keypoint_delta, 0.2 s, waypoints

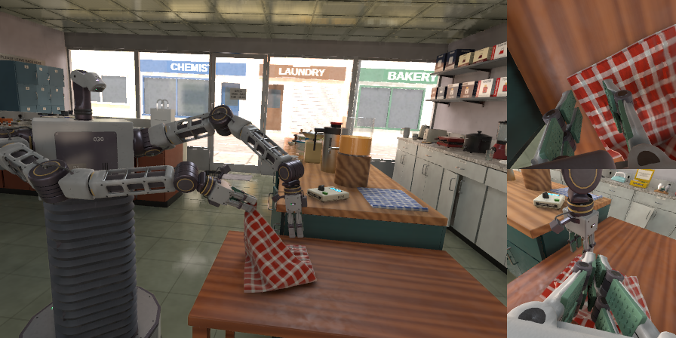R 1 326 975, 84 43 33, 31 13 -94, 3. L 186 460 1081, 16 99 -2, -18 1 -98, 44. Camera 1295, 1 21 98, 100 -5 0

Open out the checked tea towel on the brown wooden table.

R500500500501500495498499503 L514506499488503502478504503
